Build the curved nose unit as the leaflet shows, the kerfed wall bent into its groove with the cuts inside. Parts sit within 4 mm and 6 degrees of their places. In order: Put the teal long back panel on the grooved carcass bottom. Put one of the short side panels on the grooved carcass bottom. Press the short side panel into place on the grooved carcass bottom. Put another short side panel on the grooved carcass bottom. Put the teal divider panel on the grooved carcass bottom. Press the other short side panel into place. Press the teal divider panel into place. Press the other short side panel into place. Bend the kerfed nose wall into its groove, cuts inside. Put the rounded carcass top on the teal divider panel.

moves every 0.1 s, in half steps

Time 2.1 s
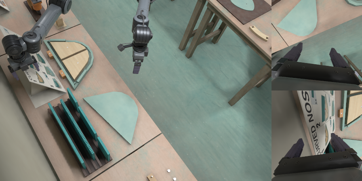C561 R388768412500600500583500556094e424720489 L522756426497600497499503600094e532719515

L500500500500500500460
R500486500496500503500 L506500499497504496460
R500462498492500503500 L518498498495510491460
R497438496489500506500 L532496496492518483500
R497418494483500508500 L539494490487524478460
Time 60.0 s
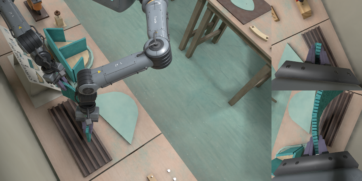C561 R437768395537591484460500408016e368693465 L468768340498591459400500506016e536677385

R513472520500468500500 L493472535502534502500
R513470520500468498500 L491470538502536502500
R513472520500468498500 L493470539502536500500
R513472520500470498500 L491472540502534500500
R513474520500472500500 L493474539502532502500
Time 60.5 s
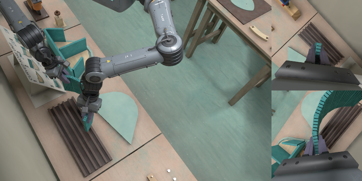C561 R440760401540591495488500401016e369687463 L466760350485591462407500537016e545673386

R512476516500474500500 L495476533502530502500e527480506
R507486509500484500500 L497486521502518502500e515484504
L497494506502508500500e506500501
L498500502e500502500
hold
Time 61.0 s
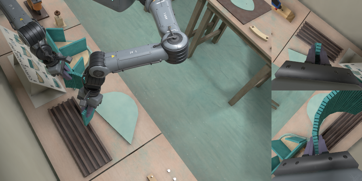C561 R442757404541591500499500400016e370685462 L465757355480591465413500550016e549670387

hold
R500500500500496500500
hold
B498498500
B493495501
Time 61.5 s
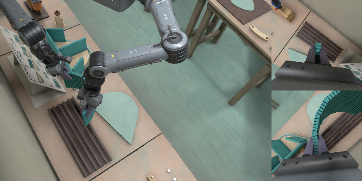C561 R442757404541591500500500400016e370684463 L465757355480591464413500550016e549670387

B486490502
B479484502
B472479503
B466474504
B460470505
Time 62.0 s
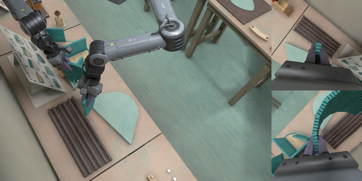C561 R440757416541591500500500400016e368684477 L465757368480591464413500549016e547670404

B456466505
B452463506
B449461506
B447460506
R500500502500496500500 B446459506
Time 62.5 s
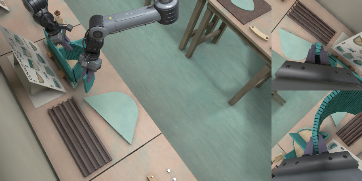C561 R436757452541591501503500400016e363684508 L462757404481591464412500547016e544670439

B446458506
B447459507
B449461506
B452463506
B455466505
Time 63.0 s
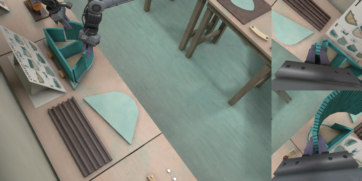C561 R431757486541591503506500400016e356684541 L458757439482591463410500545016e539670476

B459469505
B465473504
B471478504
B478483503
B484488502
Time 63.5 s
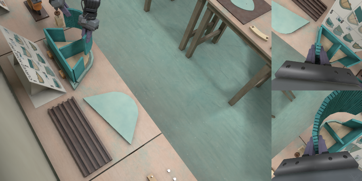C561 R428757509541591503507500400016e352684561 L455757462483591463410500543016e536670500

B491494501
hold
hold
hold
hold
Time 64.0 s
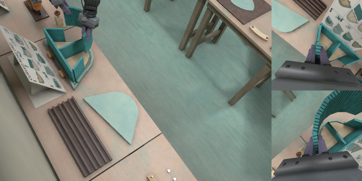C561 R428757511541591503508500400016e352684564 L455757464483591463410500543016e536670502

hold
hold
R498530498 L500528498
R496562499500500500500 L497562496502504500500
R496580501 L498582498
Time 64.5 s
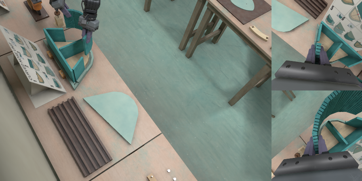C561 R427764511541591503507500400016e352688564 L455764463483591463410500543016e535674502

R496584499 L496584499
R495588497 L498588498
R495588497 L496588499e477542497
R494580497 L496580499e475536497
R491568495 L493566495
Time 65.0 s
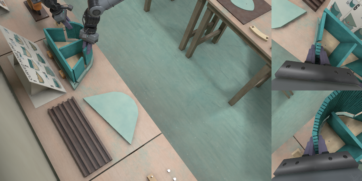C561 R426788510541591503507500400016e356700564 L454788463483592464410500544016e529686500

R489542493 L489540493
R484516490 L484514490
R488510490 L489510491
R494516497 L495516497
R500522500 L500520500
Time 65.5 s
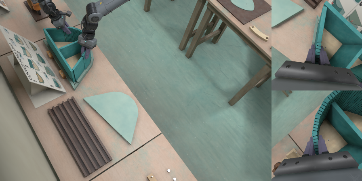C561 R423795508541591503507500400016e358703564 L451795461482591464410500544016e525691500

R500520500 L500518500500502500500
R500512500 L502510500
L502502500
hold
hold
R500500500
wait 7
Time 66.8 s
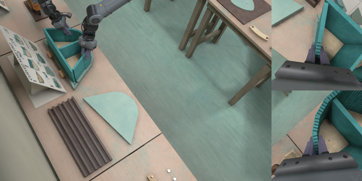C561 R423798508541591503507500400016e359704564 L451798461482591463410500544016e524692500

R500500500500500500516 L502502500500500500516
hold
hold
hold
hold
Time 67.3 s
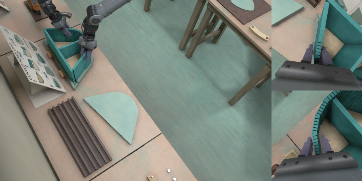C561 R423798508541591503507500400032e358704564 L451798461482591463410500543032e524692500

hold
R500492500 L498492498
R500466500 L498466498
R498436498500500500468 L498436502500498500468
R489420493500508500500 L493416511500494500500
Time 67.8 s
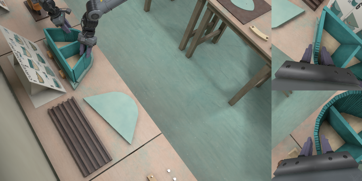C561 R423788508541591502506500400032e356701564 L451788462482591463409500542032e526688500

R478424489502518500500 L487416526500486500500
R468450486502528500500 L481446549502476500500
R461478483500534500500 L475476568502468498500e449490493
R455494482500538502500 L471490579502464498500e432500493
R455496480502538502500 L469494579502462500500e426500494
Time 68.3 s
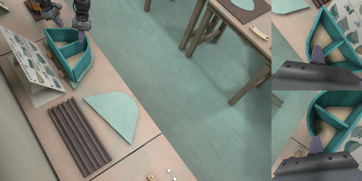C561 R413779503539592491476501403000e348696569 L445778478493592461401499517000e519683499

R457496478500538500500 L470494577502462500500e413488500
R457496480500538500500 L472494577502462498500e400470504
R453496480500538502500 L471494579504462497500
R455496478500538502500 L472494575502464500500
R457498480500536500500 L475496570502468500500e403450526
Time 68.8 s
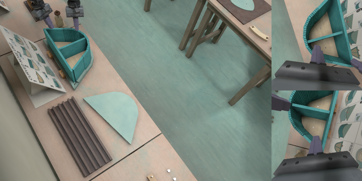C561 R401777497533592478443501418000e342697574 L437776499506593463402499482000e496680501

R455498482500536500500 L480496557502474498500e411432529
R453496480500538502500 L488494528502484498500e452464519
R457494480500538502500 L497500510502494500500
R457496480500538502500 L502500500
R453496482500538502500
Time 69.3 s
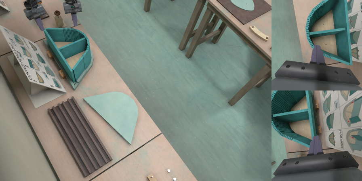C561 R388776492522593469418501443000e339698578 L435775504510593464404500473000e483671505

R453496482500538502500
R455496482500536500500
R457496482500534500500
R462496485500530502500
R479498491500518502500
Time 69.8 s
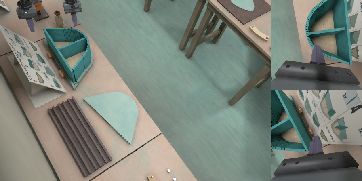C561 R377775488511593464404500472000e338698578 L435775504510593464404500473000e483671505

hold
hold
R500500502500500500500
B503501502
B509504508
B518509516
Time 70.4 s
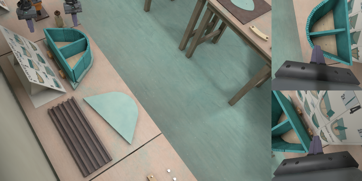C561 R377776486510593464404500472000e339698576 L436776503511593464404500472000e485671503

B527514523
B535517530
B541521536
B547524542
B552527546
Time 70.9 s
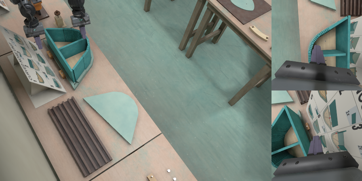C561 R396775454515593466408500460000e347698538 L453776478515593465408500460000e500671485

B556529549
B558531551
B559532552
B559531552
B557530551
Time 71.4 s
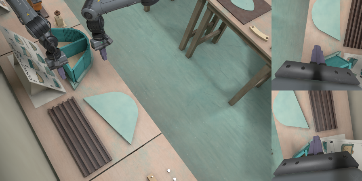C561 R434775408521593469418500443000e369698482 L485775443521593469418500443000e530671459

B554528548
R500502502 B550526544
B544523539
B538520533
B531515527
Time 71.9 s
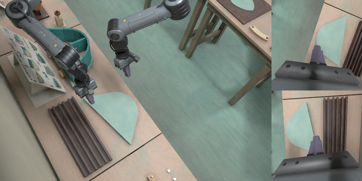C561 R472775377526593473428500431000e396698439 L516775419526593473428500431000e558671443

B523511520
B514507513
hold
hold
hold
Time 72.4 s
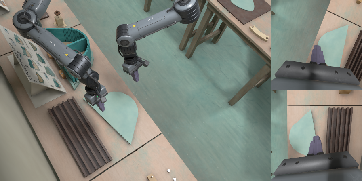C561 R482775370527593474431500428000e404698429 L525775414527593474431500428000e566671439

hold
hold
hold
hold
R502534500 L502534500e490508497
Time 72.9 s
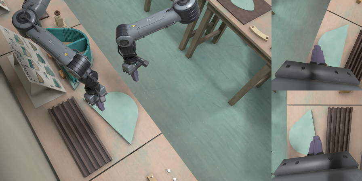C561 R482775370527593474431500428000e403698429 L524775414527593474431500428000e566671439

R504570499 L504570499
R506592501 L504592501
R506600499 L504600499
R506604499 L504604497
R506602501 L504602499
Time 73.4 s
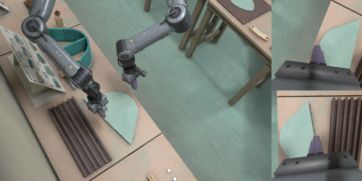C561 R483800370527593475431500428000e410710431 L526800414528593474431501428000e561687438

R504594501 L502594500e500584512
R502584500 L502582500e506582517
R502568500 L502568500e504566518
R505554503 L497554496e500554516
R507532509 L491532491
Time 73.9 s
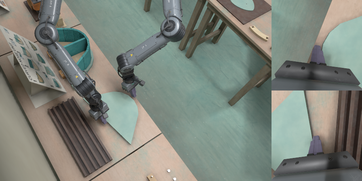C561 R485821370527593475431500427000e419720433 L526821414527593474431500428000e560707442

R512508510 L488510488
R509498507 L488498490
L497498496
hold
hold
R507500505 L497498496
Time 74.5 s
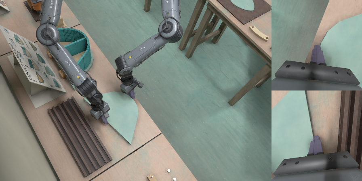C561 R485823372526593474431499428000e419721434 L524823412528593474431501428000e558708443

R509500509 L493498493
R512500510 L491498491
R514500512 L490498489
R514490514 L490488489498500502500
R514474514 L490472489
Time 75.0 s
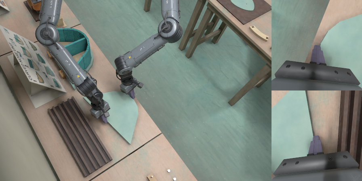C561 R485822372525593473430498428000e418720434 L524822412529593476431502427000e558708443

R516454510 L490452485496502503500
R516442510503502495500 L490440483496504503500
R512428514503506495500 L494428483497508505500
R511414519503508495500 L496412482497512505500
R511404519503510495500 L495402480497514505500
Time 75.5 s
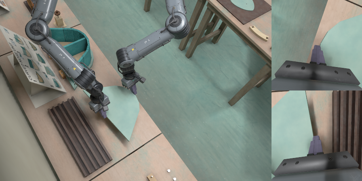C561 R484803374523593471425497433000e410713432 L526804411527593474427502432000e564698440

R510402517503510495500 L495400478497514505500
R511402519503510494500 L495400478497514505500
R511400519503510494500 L495400480497514505500
R510406517503508495500 L491406481497514505500
R512418514503508495500 L491416481497514505500
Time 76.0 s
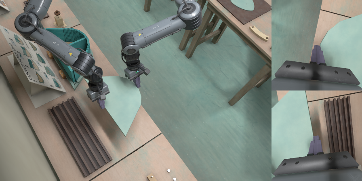C561 R482779376519593469418497443000e404703430 L528779408524593471419503441000e573681440

R514440514 L492438485497510505500
R516470512503500494500 L488468490
hold
hold
R517494508501498496500
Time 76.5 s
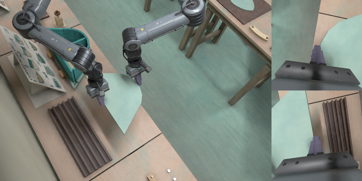C561 R482774376519593468417498445000e403700430 L528774407523593471418503443000e575677441

hold
hold
B498499500
B493496500
B486491500
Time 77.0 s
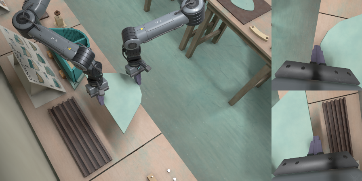C561 R481773378518593468417497445000e402700431 L527773409523593471418503443000e574677442

B478486500
B471481500
B464477500
B459473500
B454470499
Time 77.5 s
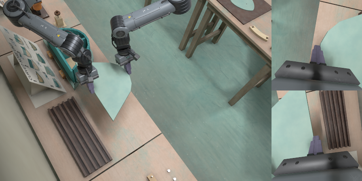C561 R466774395518593468417497445000e389700446 L513774426523593471418503443000e561677458

B450468499
B446466500
B444464500
B443463500
B442463500
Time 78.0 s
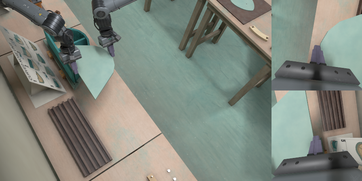C561 R443774423518593468417497445000e367700474 L489774454523593471418503443000e539677485

B443464500
B445465500
B447466500
B450468499
B454471499
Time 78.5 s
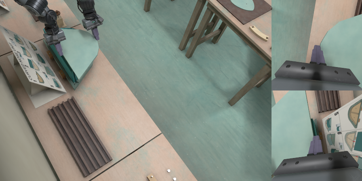C561 R420774451518593468416497445000e344700501 L467774481523593471417503444000e516677512

B460474500
B466477500
B472482500
B478486500
B486491500
